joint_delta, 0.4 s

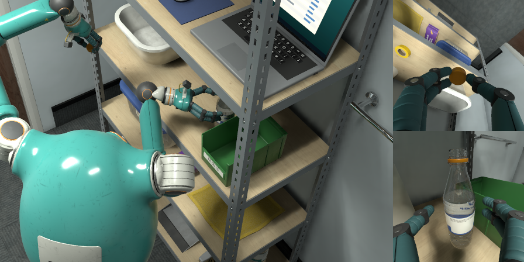R joints 40 -10 -11 116 80 106 -54, 402 -306 1073, 14 -97 -17, -99 -15 2, 86, tips 0 -53 146, 12 50 147, -12 50 147. L joints 106 67 -60 102 -81 90 139, 505 154 1154, 30 -17 -94, 24 97 -10, 24, tips 0 21 145, 12 -20 146, -12 -19 146. Torso joints 468. Camera -873 -434 2446, 64 10 -76, 18 -98 3

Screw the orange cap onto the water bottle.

R485506535509522468511497t500502500i500499500m500499500 L500500500500500500500485t500491497i500507498m500507498
